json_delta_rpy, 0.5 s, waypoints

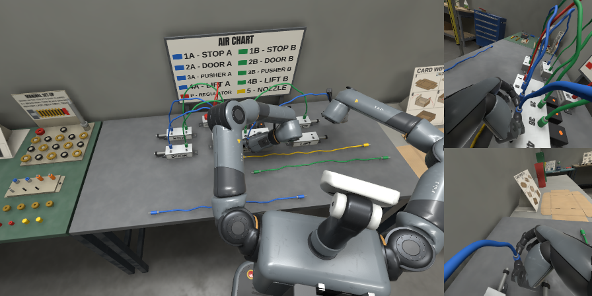R 712 -133 105, 60 31 -74, 29 -94 -16, 1, tips 17 33 108, 25 57 109, 6 45 63, -14 44 55. L 549 218 56, 61 44 -66, 69 -71 17, 2, tips 16 -33 108, 25 -57 109, 6 -46 63, -14 -43 57. Base. Camera -162 186 854, 62 13 -77, 17 -98 -3

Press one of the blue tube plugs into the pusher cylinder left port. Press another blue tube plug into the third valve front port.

{"right": {"position": {"x": -0.2, "y": -0.3, "z": 0.3}, "grip": 0.00, "thumb": {"thumb_x": 3.1, "thumb_y": 10.8, "thumb_z": -4.7}, "index": {"index_x": -1.0, "index_y": -11.4, "index_z": -7.5}, "middle": {"middle_x": 0.0, "middle_y": 0.0, "middle_z": 0.1}, "ring": {"ring_x": 0.1, "ring_y": 0.1, "ring_z": -0.1}}, "left": {"position": {"x": -2.8, "y": -0.9, "z": -5.4}, "rotation": {"roll": -2.8, "pitch": 5.8, "yaw": -0.1}, "grip": 0.00, "thumb": {"thumb_x": 5.3, "thumb_y": -22.0, "thumb_z": -12.1}, "index": {"index_x": -2.0, "index_y": 21.0, "index_z": -18.0}, "middle": {"middle_x": 0.0, "middle_y": 0.3, "middle_z": -0.7}, "ring": {"ring_x": 0.2, "ring_y": 0.8, "ring_z": -0.2}}}
